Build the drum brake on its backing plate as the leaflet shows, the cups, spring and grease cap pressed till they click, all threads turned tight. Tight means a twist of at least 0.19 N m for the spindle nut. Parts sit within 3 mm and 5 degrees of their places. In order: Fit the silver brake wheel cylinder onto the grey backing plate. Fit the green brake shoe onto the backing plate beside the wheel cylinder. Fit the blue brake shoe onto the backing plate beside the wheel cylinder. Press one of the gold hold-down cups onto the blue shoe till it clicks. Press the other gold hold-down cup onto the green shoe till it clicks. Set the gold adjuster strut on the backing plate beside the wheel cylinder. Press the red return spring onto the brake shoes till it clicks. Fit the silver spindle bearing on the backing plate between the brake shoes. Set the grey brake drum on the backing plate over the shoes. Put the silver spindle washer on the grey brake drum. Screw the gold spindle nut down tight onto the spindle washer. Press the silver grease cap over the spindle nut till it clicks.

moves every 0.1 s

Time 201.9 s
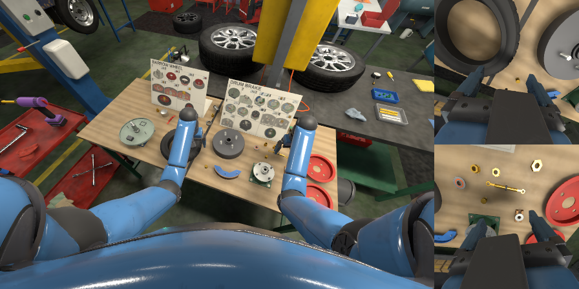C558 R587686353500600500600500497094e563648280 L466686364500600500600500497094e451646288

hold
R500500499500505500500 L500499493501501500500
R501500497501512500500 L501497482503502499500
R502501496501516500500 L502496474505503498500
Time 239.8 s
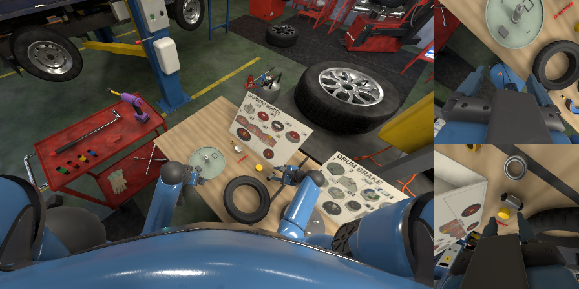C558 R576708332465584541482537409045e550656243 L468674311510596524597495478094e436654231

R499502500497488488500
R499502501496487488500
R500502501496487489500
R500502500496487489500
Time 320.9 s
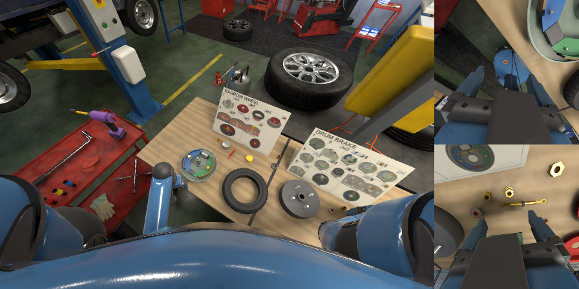C558 R668712274498600500585502447091e590647255 L445703309500600500599500513094e443654229

R529511487500508499500
R520507492500505499500
R509503496500503499500
R502500499
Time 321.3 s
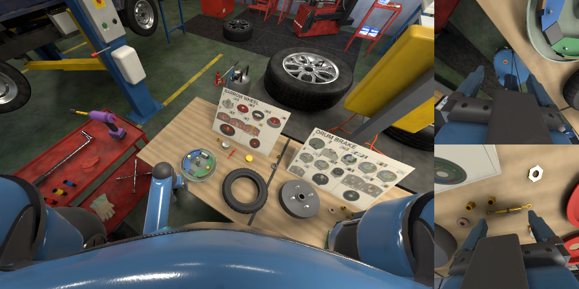C558 R675715271499600500581501441091e599642255 L445703309500600500599500513094e442654229

hold
hold
R503509500500499499500
R505518500
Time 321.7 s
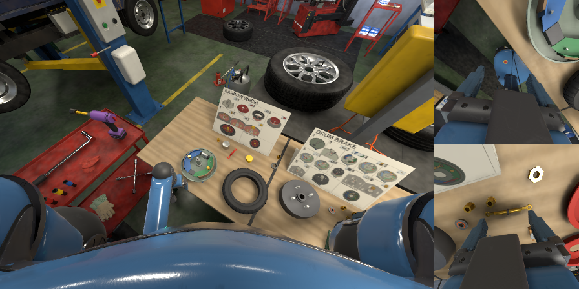C558 R676717271500600500581500441091e600641255 L445703309500600500599500513094e443654229

R504519500
R502516500499500499500
R500513500
R500509501
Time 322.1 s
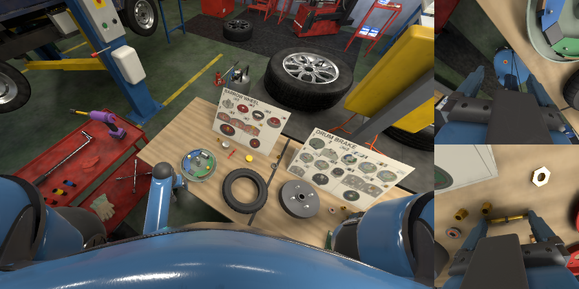C558 R677724271500600499581499441091e602639255 L445703309500600500599500513094e442654229

R500504500
hold
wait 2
R500500500500500500460
R500500500500500500460
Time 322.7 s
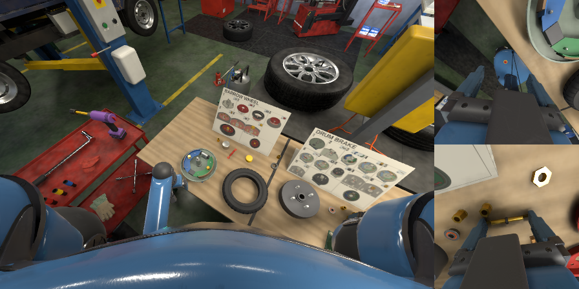C558 R677725271500600499581499441091e603639256 L445703309500600500599500513094e442654229

R500500500500500500460
R499500500500500500460
R499500500500500500460
R500500500500500500490
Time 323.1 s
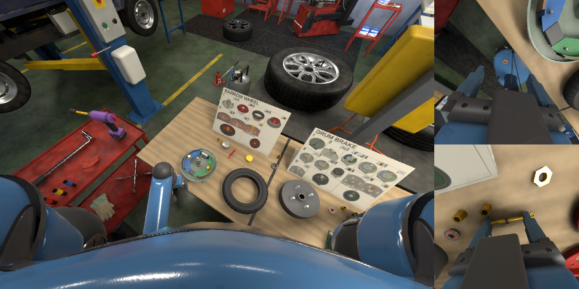C558 R677725271500600499581499441069e603639256 L445703309500600500599500513094e443654229

R500500500500500500490
R500500500500500500490
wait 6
R501500500
hold
hold
hold
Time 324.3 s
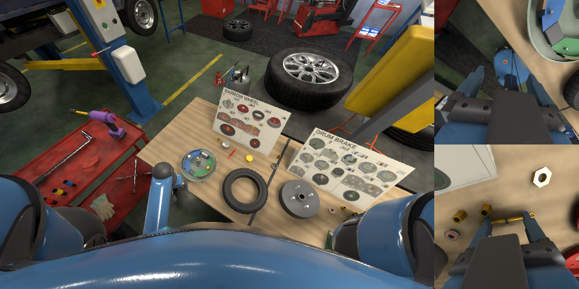C558 R677725271500600499581499441069e604639256 L445703309500600500599500513094e443654229

R500490500
R499478501
R491472508
R482472515
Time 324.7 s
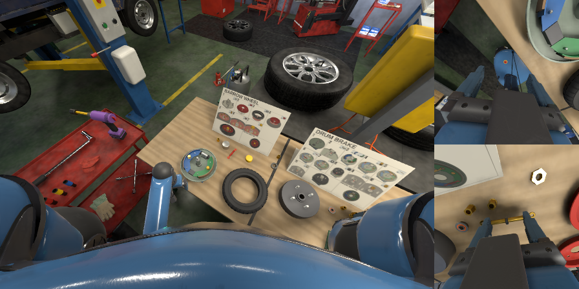C558 R674716273501600499581499441069e599642255 L445703309500600500599500513094e442654229

R478479520
R476487522
R473491525500499501500
R471491527
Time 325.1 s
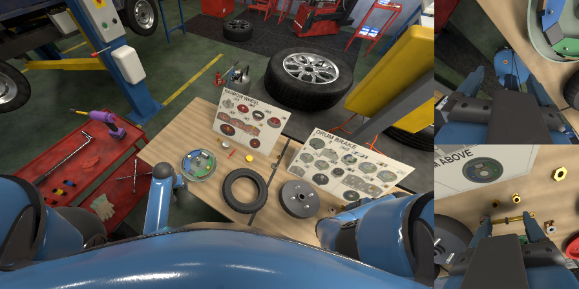C558 R663710284501600499581499442069e589647257 L445703309500600500599500513094e443654229

R472491525
R473492522
R468492524
R463491528
